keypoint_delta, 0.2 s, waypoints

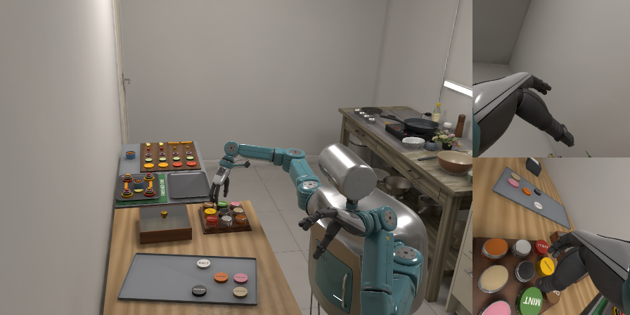R -45 945 1814, 0 100 1, -57 1 -82, 60, tips 15 9 124, 24 84 125, 6 84 125. L 195 591 930, -76 46 -47, 38 89 27, 96, tips 15 12 123, 21 -106 124, 4 -106 125. Base. Camera 1059, 1 38 92, 100 -3 0

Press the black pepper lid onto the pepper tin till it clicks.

R488498395498500494503499502t500500500i500499500m500500500 L500499500 B499500500
